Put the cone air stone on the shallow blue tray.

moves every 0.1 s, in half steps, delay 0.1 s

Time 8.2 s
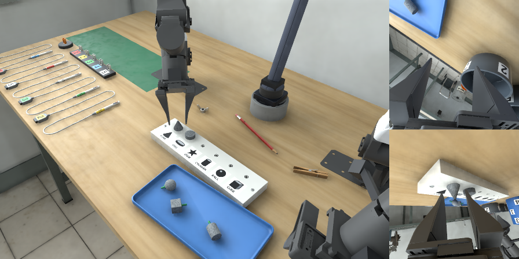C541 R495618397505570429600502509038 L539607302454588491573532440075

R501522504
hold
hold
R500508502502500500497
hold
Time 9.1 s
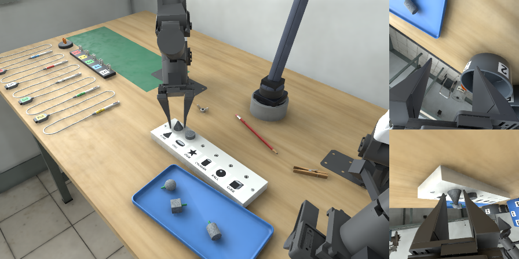C541 R495620398504570429600502508032 L539607302454588491573532440075

hold
R502508502502498500497
hold
R502508502502500500497
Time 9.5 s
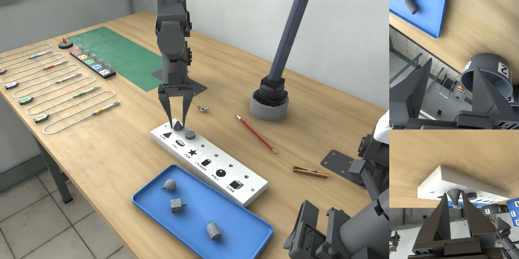C541 R495620398504570429600502508026 L539607302454588491573532440075

hold
R500508502502500500497
R500504500
R502494498
R503484495502500500496
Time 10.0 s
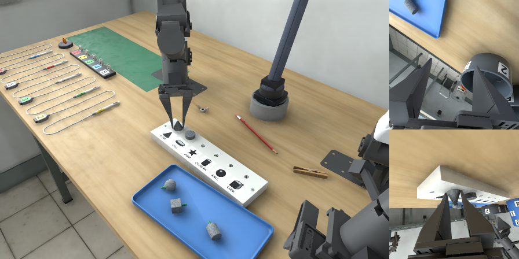C541 R495620398505571429600502509023 L539607302454588491573532440075

R503472495500500500509
R503460493
R502448491
R502448491
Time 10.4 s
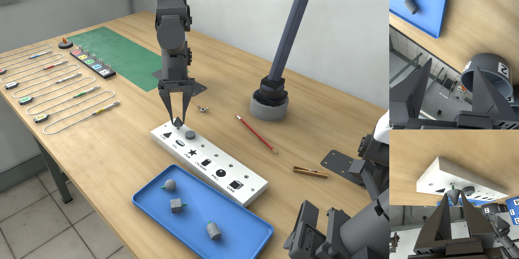C541 R495615397505571430600502509024 L539607302454588491573532440075

R503464493
hold
hold
hold
R506484479
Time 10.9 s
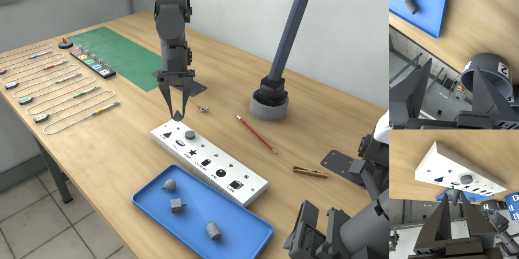C541 R495611396505571430600502509024 L539607302454588491573532440075

R512478455
R521470425502500500500
R527468405
R533472394506500501500
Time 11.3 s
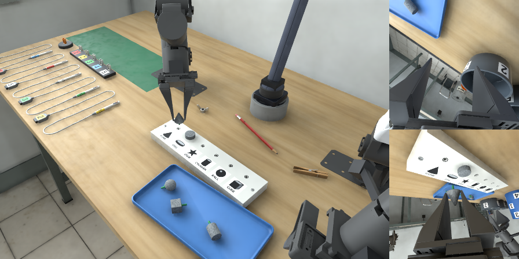C541 R498607386505572430600502510024 L539607302454588491573532440075

R535482394508500501500
R534494396512498500500
R528504399513498502500
R526518401514498501500
